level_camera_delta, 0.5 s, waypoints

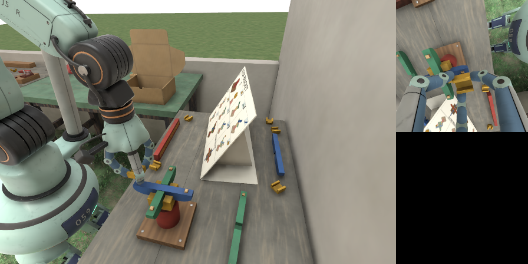R -153 338 328, 1 100 -1, -49 1 87, 34, tips 0 -25 146, 21 12 146, -22 12 145. Base. Camera 527, -1 57 82, 100 3 0

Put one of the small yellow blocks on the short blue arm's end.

R500512499499499500485t500507497i492494497m508495497 B500500500
